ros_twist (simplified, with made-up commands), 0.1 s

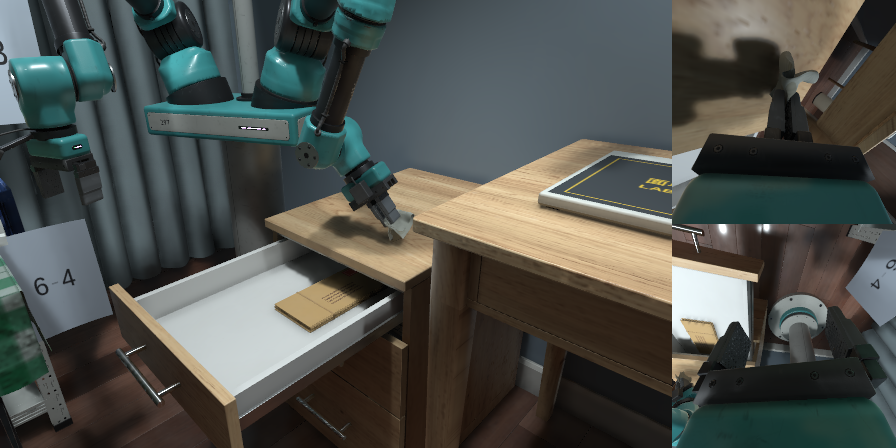R 585 20 751, 0 0 -100, 0 -100 0, 94. L 274 518 652, 3 61 -79, 5 79 61, 4. Camera 1087 784 1011, -83 -39 -40, -42 91 -3

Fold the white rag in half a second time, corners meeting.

right_twist: {linear: {x: 0.000, y: 0.000, z: 0.000}, angular: {x: 0.00, y: 0.00, z: 0.00}}
right_gripper: {position: 0.094}
left_twist: {linear: {x: -0.010, y: -0.097, z: -0.041}, angular: {x: 0.00, y: 0.00, z: 0.00}}
left_gripper: {position: 0.000}
